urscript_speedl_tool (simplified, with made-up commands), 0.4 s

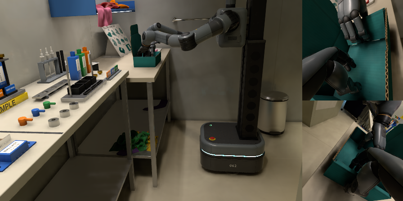R -9 353 2008, 0 100 -4, -24 -4 -97, 42, tips 16 17 123, 26 74 124, 6 77 124, -15 75 121. L -61 367 1876, 0 100 -2, 47 -1 -89, 42, tips 16 -18 124, 26 -75 125, 6 -76 125, -15 -76 121. Base. Camera 1187, -2 33 94, 100 5 0

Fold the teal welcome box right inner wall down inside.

right: speedl(in_tool([0.001, -0.010, 0.014, -0.04, -0.01, 0.01]), a=5)
right: rq_move(219)
right: set_thumb([0.001, 0.020, -0.004])
right: set_index([-0.001, -0.015, -0.002])
right: set_middle([0.000, -0.012, 0.000])
right: set_ring([0.001, -0.010, -0.001])
left: speedl(in_tool([0.000, 0.000, 0.000, 0.00, 0.00, 0.00]), a=5)
left: rq_move(143)
left: set_thumb([0.000, 0.000, 0.000])
left: set_index([0.000, 0.000, 0.000])
left: set_middle([0.000, 0.000, 0.000])
left: set_ring([0.000, 0.000, 0.000])
set_base([0.000, 0.000, 0.000])
